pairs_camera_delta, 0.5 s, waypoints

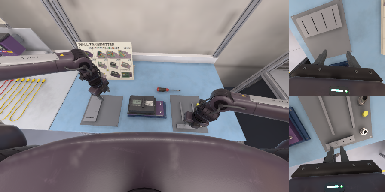R 274 171 598, 0 49 87, 96 26 -14, 20. L -264 -8 645, 0 49 87, 41 -79 45, 64. Base. Head 0 60. Camera 692, 0 -49 -87

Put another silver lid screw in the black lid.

R: position x=-1 y=+25 z=+46 rotation rx=-0.2 ry=+0.8 rz=+1.0 | L: position x=-1 y=-1 z=+1 rotation rx=-0.1 ry=+0.0 rz=+0.0 | base forward=+0 left=+0 turn_left=+0.0
